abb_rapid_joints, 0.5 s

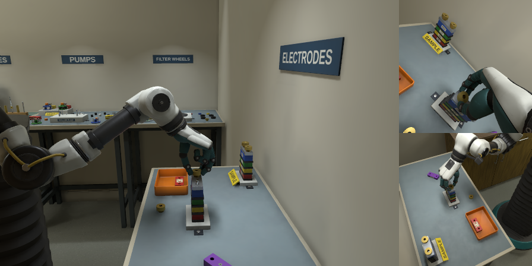R joints 23 22 97 15 -83 13, 539 -372 137, 0 1 -100, 98 -20 0, 18, tips 15 30 124, 24 63 125, 6 63 125, -10 41 58, -21 40 52. Torso joints 441. Base. Camera 196 -998 432, 48 84 -26, 87 -49 0
MoveAbsJ [22.7,22.1,97.1,14.9,-83.0,12.9], vmax, fine, tool0;
g_MoveTo 18.0;
Set_thumb [14.7,30.1,123.6];
Set_index [24.3,62.9,125.3];
Set_middle [6.1,63.4,125.2];
Set_ring [-9.5,41.1,57.5];
Set_little [-21.0,39.9,52.3];
Set_torso [440.7];
Set_base [0.0,0.0,0.0];

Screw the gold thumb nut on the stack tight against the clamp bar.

MoveAbsJ [32.8,6.2,79.6,-29.1,-96.5,61.1], vmax, fine, tool0;
g_MoveTo 3.4;
Set_thumb [16.3,42.4,120.1];
Set_index [22.6,56.1,123.3];
Set_middle [5.9,55.7,122.1];
Set_ring [-10.4,42.8,55.6];
Set_little [-21.5,41.8,50.4];
Set_base [-0.1,-0.1,0.0];
